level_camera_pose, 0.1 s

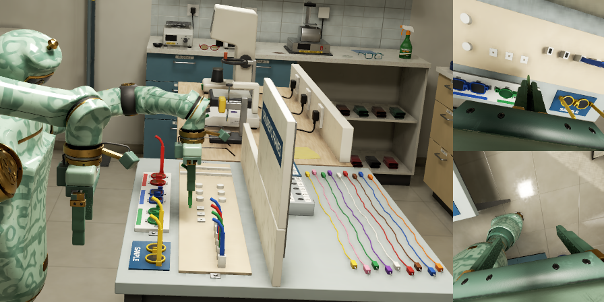R -226 524 1271, 0 100 0, 6 0 -100, 110. L -52 644 1878, 3 100 0, 6 -1 -100, 7. Base. Camera 751, 2 28 96, 100 -6 0
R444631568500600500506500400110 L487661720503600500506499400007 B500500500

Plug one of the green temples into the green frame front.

R443631568500600500506500400110 L478661729502600500506500400000
